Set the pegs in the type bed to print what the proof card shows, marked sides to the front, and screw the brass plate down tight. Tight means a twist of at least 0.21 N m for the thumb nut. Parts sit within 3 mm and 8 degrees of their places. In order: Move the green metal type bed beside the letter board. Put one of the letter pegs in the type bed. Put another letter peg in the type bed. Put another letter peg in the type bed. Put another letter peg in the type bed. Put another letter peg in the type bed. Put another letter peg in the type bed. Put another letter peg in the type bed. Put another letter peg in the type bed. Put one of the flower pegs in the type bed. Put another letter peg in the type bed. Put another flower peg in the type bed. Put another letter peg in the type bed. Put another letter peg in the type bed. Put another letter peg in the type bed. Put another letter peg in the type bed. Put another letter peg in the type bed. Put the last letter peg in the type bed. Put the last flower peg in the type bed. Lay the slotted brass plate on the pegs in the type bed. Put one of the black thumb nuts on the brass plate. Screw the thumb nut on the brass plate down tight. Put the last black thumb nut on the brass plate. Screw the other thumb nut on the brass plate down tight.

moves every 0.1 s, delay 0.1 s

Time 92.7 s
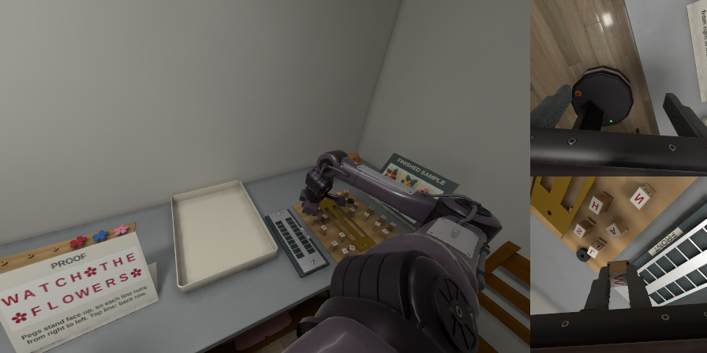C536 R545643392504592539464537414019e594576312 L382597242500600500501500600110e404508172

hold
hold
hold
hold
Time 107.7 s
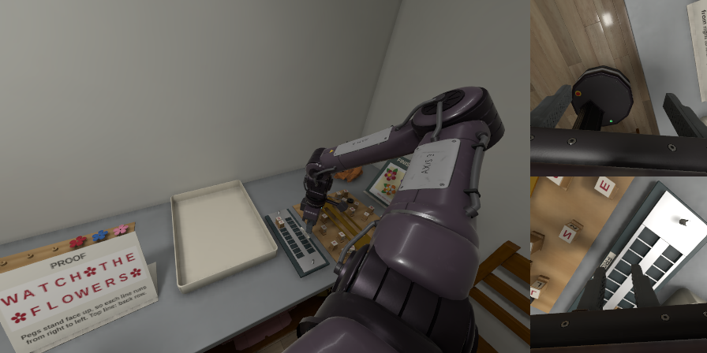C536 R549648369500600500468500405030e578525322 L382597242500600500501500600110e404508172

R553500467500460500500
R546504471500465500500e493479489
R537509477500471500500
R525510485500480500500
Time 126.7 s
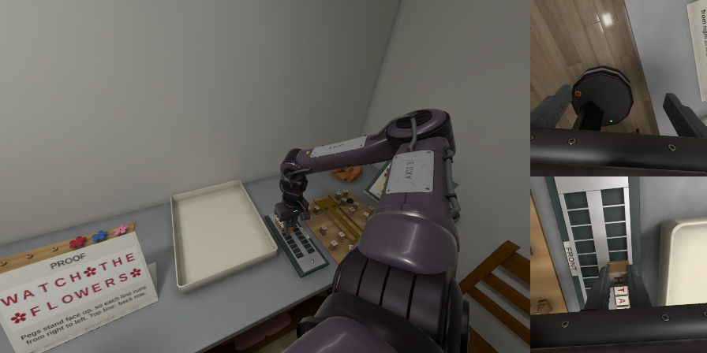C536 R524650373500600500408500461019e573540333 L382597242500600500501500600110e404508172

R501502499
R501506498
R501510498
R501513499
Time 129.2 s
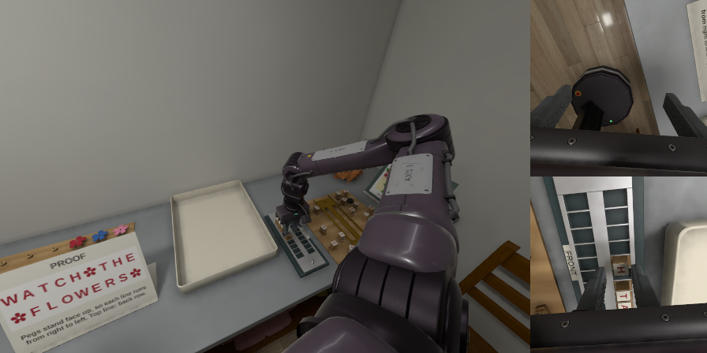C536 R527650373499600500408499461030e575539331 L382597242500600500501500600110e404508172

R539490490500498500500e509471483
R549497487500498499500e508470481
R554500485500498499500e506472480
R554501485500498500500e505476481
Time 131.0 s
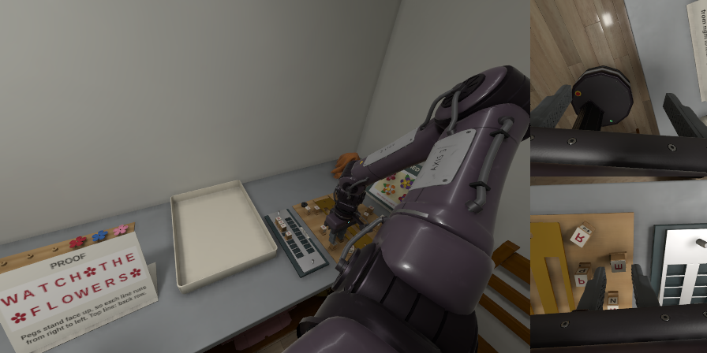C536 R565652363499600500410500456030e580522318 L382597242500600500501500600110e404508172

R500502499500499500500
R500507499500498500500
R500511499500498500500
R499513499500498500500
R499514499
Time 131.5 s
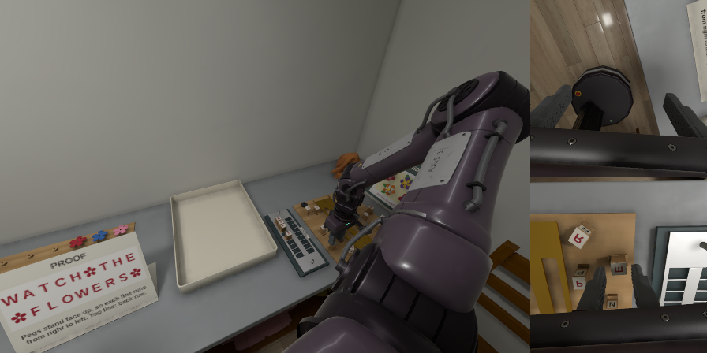C536 R565656363500600500412499453030e580526321 L382597242500600500501500600110e404508172

R500512499
R501508499
R500505498
hold
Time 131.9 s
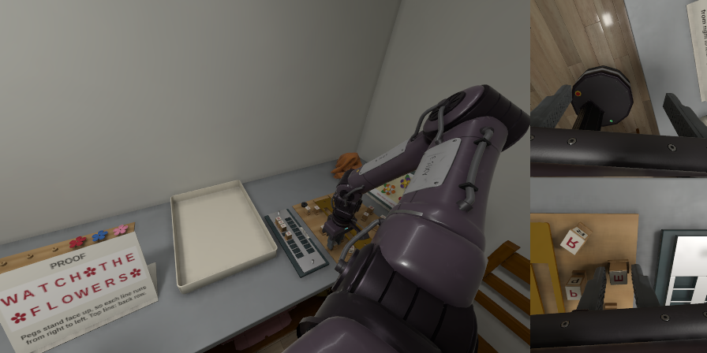C536 R565661363499600500412499453030e580529322 L382597242500600500501500600110e404508172

hold
R500499499501500500470
hold
hold
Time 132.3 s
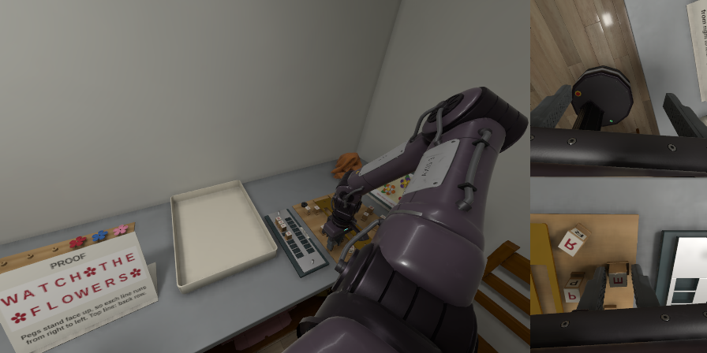C536 R565662363499600500412500453030e581529322 L382597242500600500501500600110e404508172

hold
hold
hold
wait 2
R500491499
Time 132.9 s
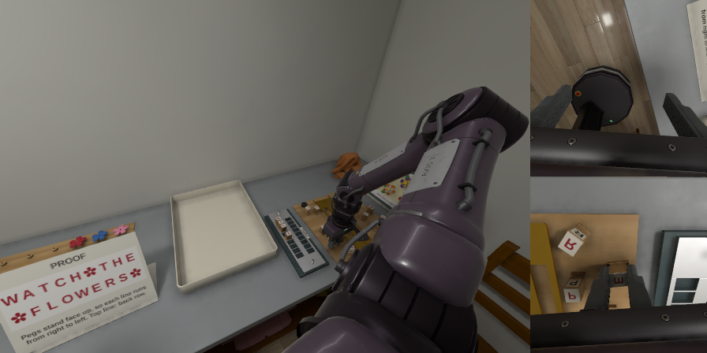C536 R565662363499600500412500453019e581529322 L382597242500600500501500600110e404508172

R500482499
R498467498
R494457497500501500500
R482463493e494477487
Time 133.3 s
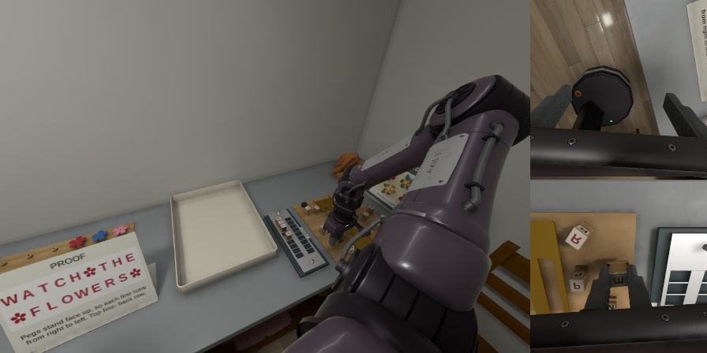C536 R564654363500600501412500453019e580523319 L382597242500600500501500600110e404508172

R468478489499502500500e494488495
R455491485499504500500
R447500484500504500500
R449509484500504500500
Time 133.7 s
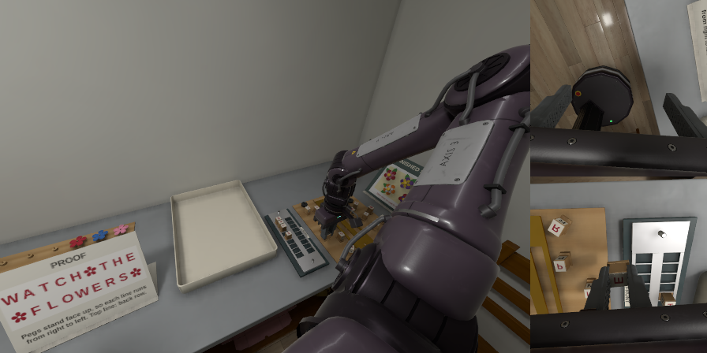C535 R548643359500600500410500457019e578519317 L382597243500600500501500600110e404508173

R458515486500503500500
R473514490500502501500
R487509495
R495504498
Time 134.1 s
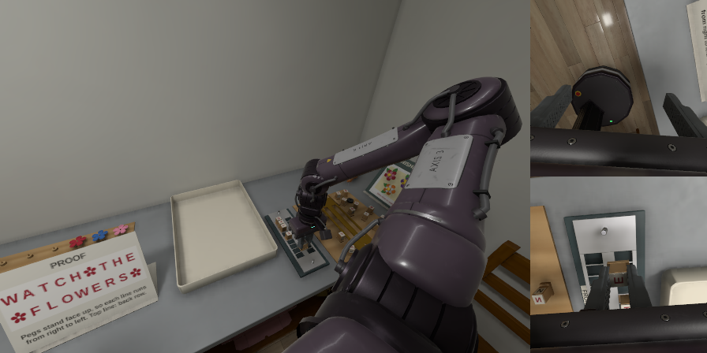C536 R533649354500600500408500461019e579528323 L382597242500600500501500600110e404508172

hold
hold
hold
R501502499
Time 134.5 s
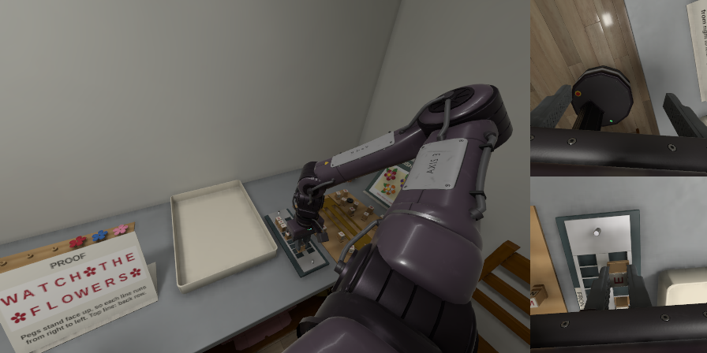C536 R532650354499600500408499461019e578529324 L382597242500600500501500600110e404508172

R501506499
R500511499
R500513499
R500513499
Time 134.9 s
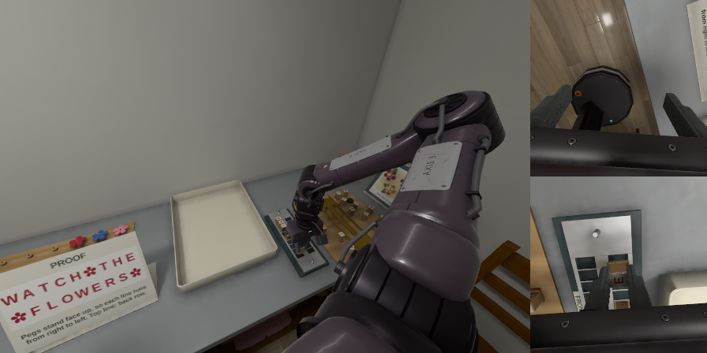C536 R532654354499600500408499460019e579533326 L382597242500600500501500600110e404508172

R501511499
R500508499
R500506499
R500505499
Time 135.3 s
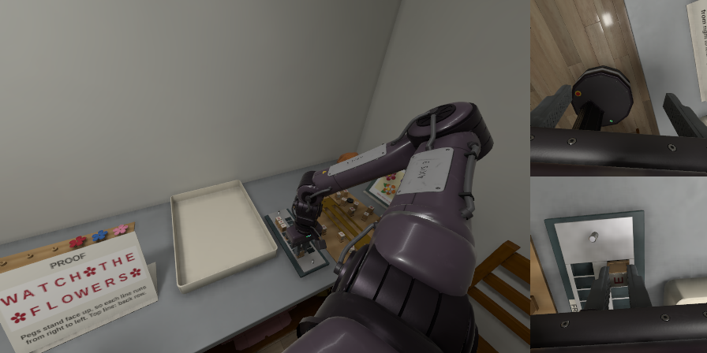C536 R532659354499600500408499460019e579537327 L382597242500600500501500600110e404508172

R501504499
hold
R500500498
hold
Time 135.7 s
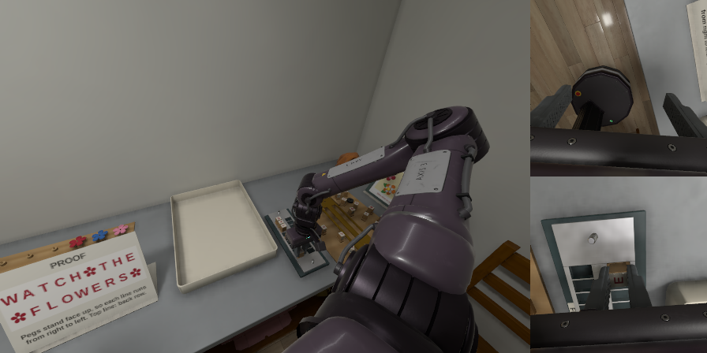C536 R532660354499600500408499461019e579538327 L382597242500600500501500600110e404508172

hold
R500499499500501499511
hold
R501499499500500500500
hold
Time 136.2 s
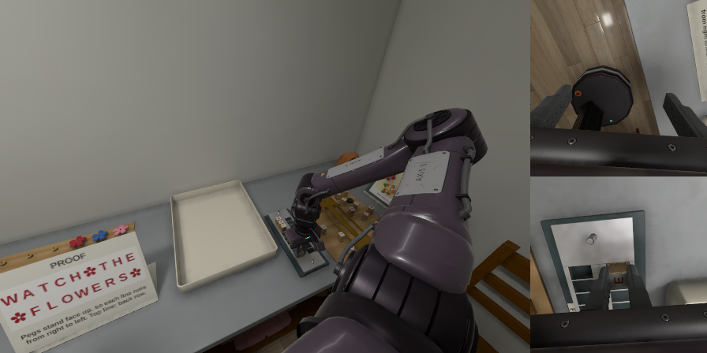C536 R532660354500600500408500461019e579538328 L382597242500600500501500600110e404508172

hold
hold
R500498498
R500493498e497493500
R501486499
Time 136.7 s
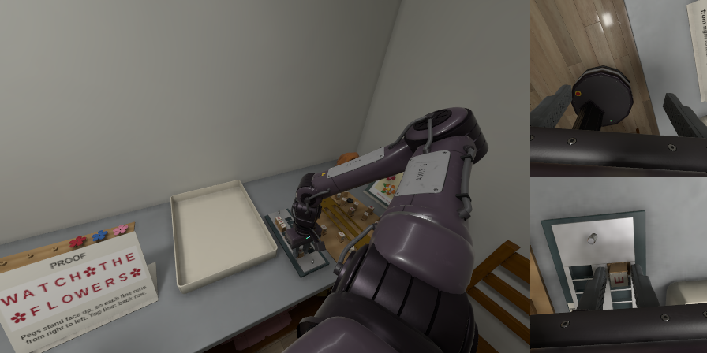C536 R532660354500600500408500461030e578537327 L382597242500600500501500600110e404508172

R501476502500497500500
R502469507500493500500
R505476516500484500500
R509488525500475500500
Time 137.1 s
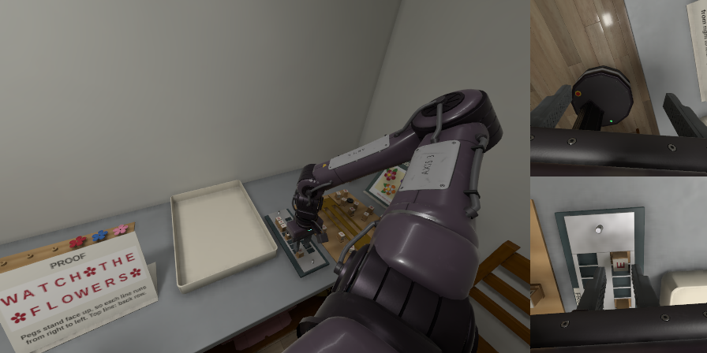C535 R533649357500600500411500454030e577528324 L382597242500600500501500600110e404508172

R512496535500468500500
R514498543500462500500e485501512
R514499545500459500500e481502514
R514499545501458500500e479503515
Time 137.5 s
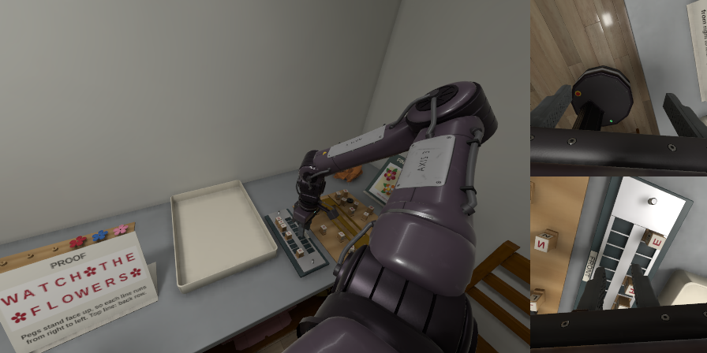C536 R538648374500600499446499416030e571528329 L382597242500600500501500600110e404508172

R514499544501458500500e475503516
R514498544501458500500e471504517
R514499544501459500500e469508517
R513501542501461500500e468512517
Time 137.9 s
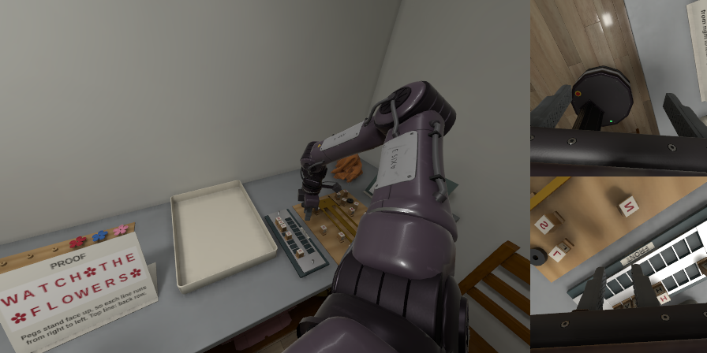C536 R544648394500600500506500400030e560531336 L382597242500600500501500600110e404508172

R511505535501466500500e471516516
R509509527501473500500
R506508516501484500500
R503505507501492500500
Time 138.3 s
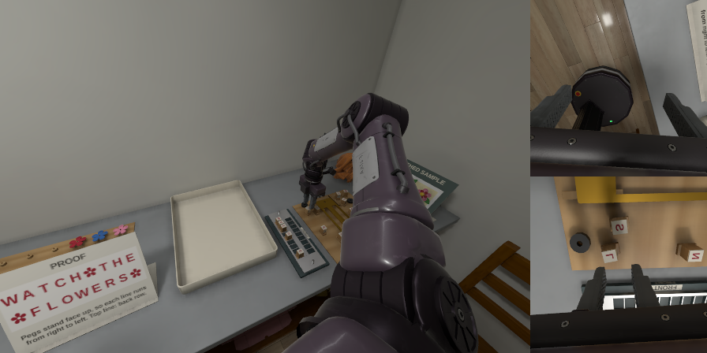C536 R549651408500600499551499414030e551537341 L382597242500600500501500600110e404508171

hold
R500499499
hold
hold
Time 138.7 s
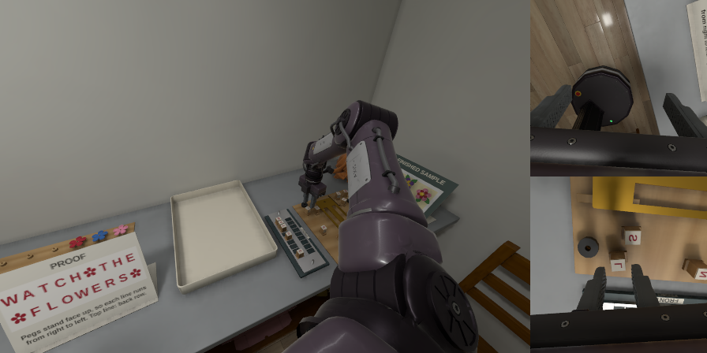C536 R549652409500600500554500416030e550538341 L382597242500600500501500600110e404508172

R501503499
R501507499
R501510499
R500513499
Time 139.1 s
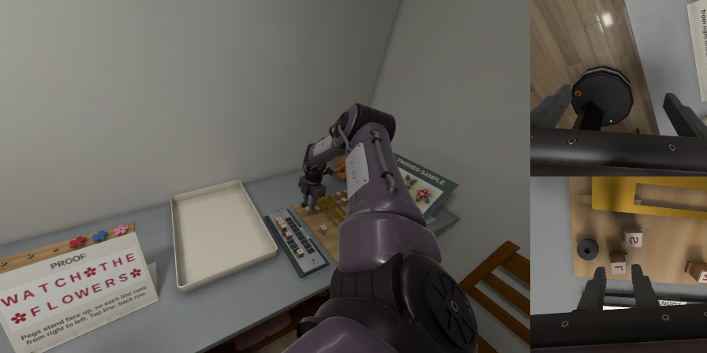C536 R550656410500600500554500416030e550541342 L382597242500600500501500600110e404508172

R500514498
R500512498
R501508498
R500504499
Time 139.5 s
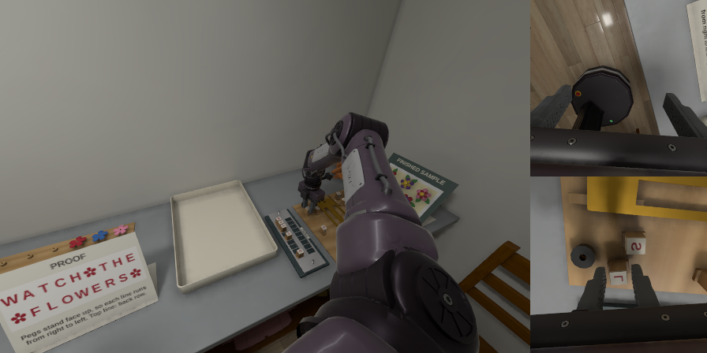C536 R550661410500600500554500416030e549544343 L382597242500600500501500600110e404508172

hold
hold
R500498498500500500470
hold
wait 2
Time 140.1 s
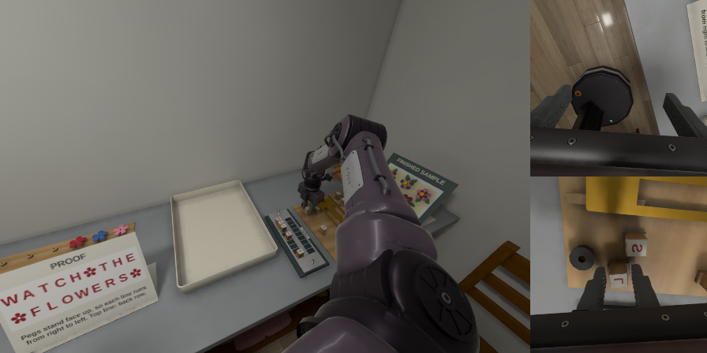C536 R550662410500600500554500416030e549545343 L382597242500600500501500600110e404508172

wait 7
R500498498
hold
hold
R501492498
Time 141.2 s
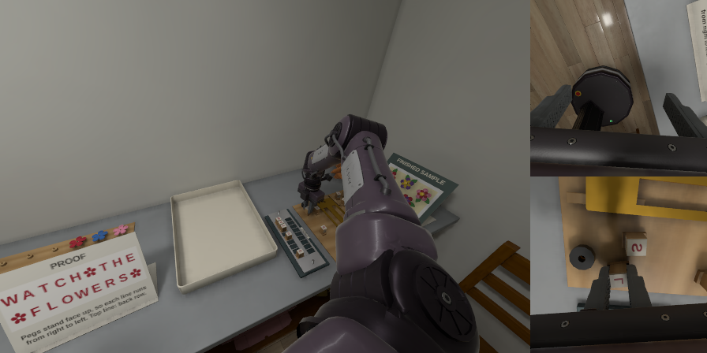C536 R549662410500600500554500416019e549545343 L382597242500600500501500600110e404508172

R500484498
R499469498500499500500
R499459496500497500500
R495462492500489500500
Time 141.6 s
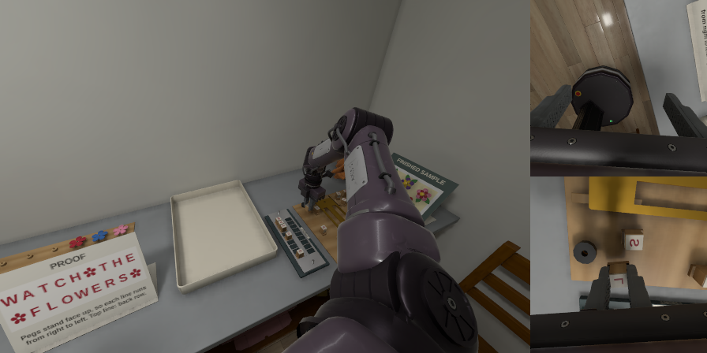C536 R549653409500600500555500417019e551536340 L382597242500600500501500600110e404508171

R491472487500480500500
R487485483500471500500
R483495479500463500500
R482499476500459499500
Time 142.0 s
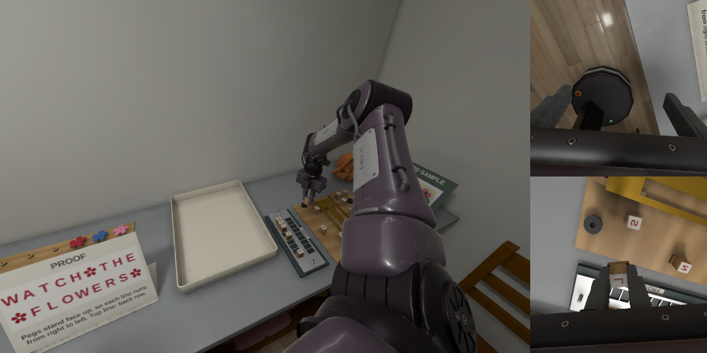C536 R545643404500600501581501441019e549526337 L382597242500600500501500600110e404508172

R481499474500457500500e478482494
R480500474499457500500e484487495
R481503475500459500500e497493496
R484509479500464501500e503501500
